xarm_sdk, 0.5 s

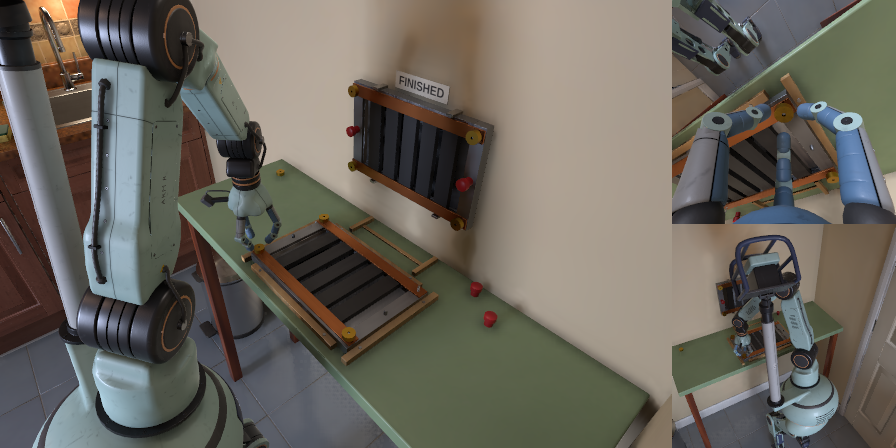R 268 219 68, 0 0 -100, 89 46 0, 36, tips 0 -26 146, 23 13 147, -23 13 146. Base. Camera -67 -503 677, 50 63 -59, 78 -63 -2
arm.set_servo_cartesian([268.1, 219.4, 67.5, 179.7, -0.1, 117.3])
arm.set_gripper_position(216)
arm.move_thumb(0.0, -25.5, 146.4)
arm.move_index(22.7, 12.8, 146.7)
arm.move_middle(-23.1, 13.0, 146.4)
base.move(0.0, 0.0, 0.0)

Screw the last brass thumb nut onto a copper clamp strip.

arm.set_servo_cartesian([268.0, 219.2, 67.4, 179.8, -0.1, 117.3])
arm.set_gripper_position(215)
arm.move_thumb(0.0, -25.8, 146.5)
arm.move_index(22.7, 12.7, 146.8)
arm.move_middle(-23.2, 12.9, 146.8)
base.move(3.0, 30.0, -0.1)
